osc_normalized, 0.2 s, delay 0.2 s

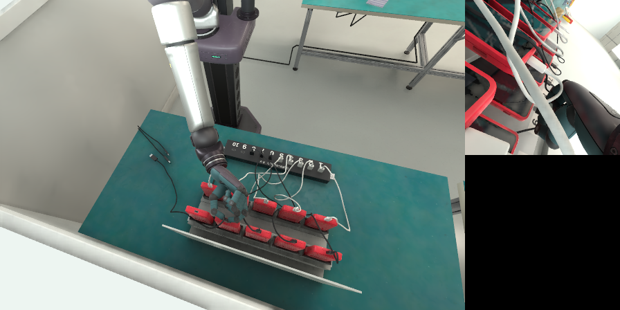R 725 301 214, 100 4 -9, -4 100 -1, 2, tips 17 34 106, 18 57 109, 7 45 63, -10 43 56, -22 41 51. Base. Camera 796 372 754, -42 -18 -89, -28 96 -6

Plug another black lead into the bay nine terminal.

[-0.002, 0.004, 0.000, 0.000, 0.000, 0.000, 1.00, 0.000, 0.000, 0.000, 0.000, 0.000, 0.000, 0.000, 0.000, 0.000, 0.000, 0.000, 0.000, 0.000, 0.000, 0.000, 0.000, 0.000, 0.000]
